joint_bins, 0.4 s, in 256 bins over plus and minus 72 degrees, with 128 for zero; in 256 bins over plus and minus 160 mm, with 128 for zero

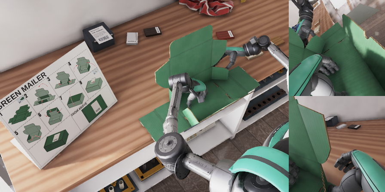R joints 14 35 7 77 86 -66 -7, 515 -316 898, -2 76 -65, 100 3 1, 45, tips 14 17 124, 21 77 125, 4 78 125, -13 78 122, -27 79 110. L joints 64 9 -77 65 88 -58 -50, 469 -117 867, 0 0 -100, 8 100 0, 56, tips 15 -11 124, 21 -81 125, 4 -82 125, -13 -82 121, -28 -85 109. Torso joints 323. Base. Camera 18 594 1924, 46 -42 -78, -68 -73 -1

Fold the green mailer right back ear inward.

130 118 129 121 140 124 127 106 128 131 128 128 126 128 128 127 128 128 125 128 128 125 128 128 128 128 128 128 128 128 145 128 127 128 128 128 128 128 128 128 128 128 128 128 128 128 128 128 128 128
